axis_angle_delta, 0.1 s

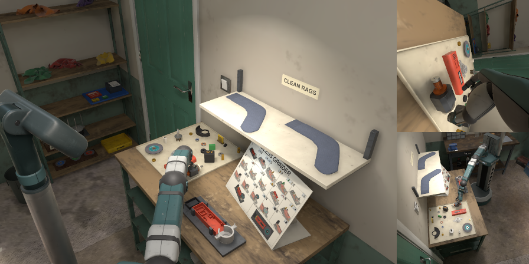R 846 286 77, 50 -30 -81, 51 86 0, 41, tips 15 9 125, 15 85 125, 6 44 75. Base. Camera -381 -330 1139, 77 36 -54, 41 -91 -2

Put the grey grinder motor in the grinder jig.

position: 0.0 0.0 -0.1; rotation: -0.49 -0.29 -0.82 0.1; gripper: 4.1; thumb: 0.0 0.0 0.0; index: 0.0 0.0 0.0; middle: 0.0 0.0 0.0
base: 0.0 0.0 0.0
